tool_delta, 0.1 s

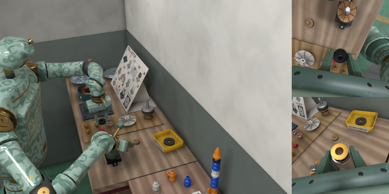R -129 871 1077, 37 61 70, 88 0 -47, 49. L -250 819 1192, 1 100 1, -93 2 -37, 35. Camera 973, -2 50 86, 100 4 0

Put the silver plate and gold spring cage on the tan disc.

R513473480506501496490 L500500500500500500490
